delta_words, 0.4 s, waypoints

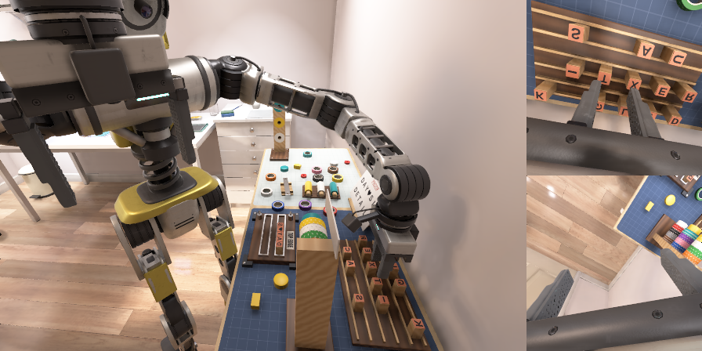R -144 116 222, 0 100 0, 78 0 63, 110. L 229 443 350, 0 100 0, 11 0 99, 34. Base. Camera 526, -3 51 86, 100 5 0

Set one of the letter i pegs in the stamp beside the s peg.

R right 0 L left 6 up 1 near 56 tipaway 0 B500500500
